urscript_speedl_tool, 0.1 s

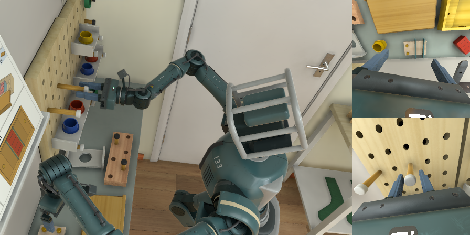R -187 769 810, -100 0 1, 1 0 100, 39. L -169 891 430, 0 100 0, -28 0 -96, 110. Base. Camera 1133, 13 72 68, 98 -18 0

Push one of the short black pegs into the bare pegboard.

speedl(in_tool([0.006, 0.004, -0.014, 0.00, 0.00, 0.00]), a=5) # right
rq_move(157) # right
speedl(in_tool([0.000, 0.000, 0.000, 0.00, 0.00, 0.00]), a=5) # left
rq_move(0) # left
set_base([0.000, 0.000, 0.00])
